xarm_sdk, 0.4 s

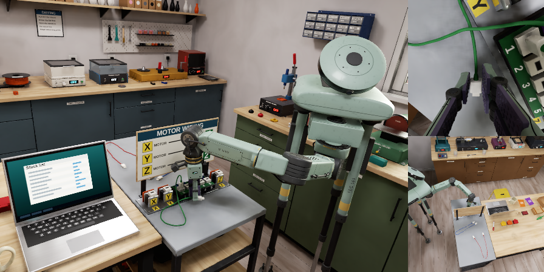R 528 -477 49, -4 10 -99, -91 -42 0, 17. Base. Camera 1481 -187 704, -89 -26 -38, -31 95 9
arm.set_servo_cartesian([527.5, -477.2, 48.6, -179.9, 6.2, -64.9])
arm.set_gripper_position(121)
base.move(0.0, 0.0, 0.0)

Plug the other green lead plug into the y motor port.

arm.set_servo_cartesian([531.0, -467.7, 80.4, -180.4, -7.8, -75.0])
arm.set_gripper_position(0)
base.move(-0.2, -0.2, 0.0)
